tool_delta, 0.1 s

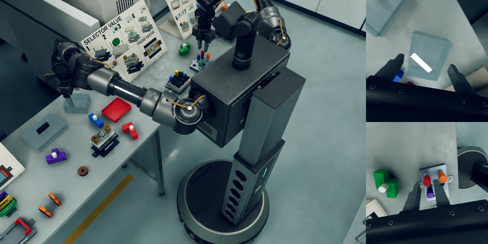R 102 1163 1335, 0 100 0, 80 0 -61, 27. L -507 1171 1014, 0 100 0, 4 0 100, 94. Base. Camera 1251, 0 80 59, 100 0 0

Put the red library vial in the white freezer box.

R501500507500500500500 L500500500 B500500500
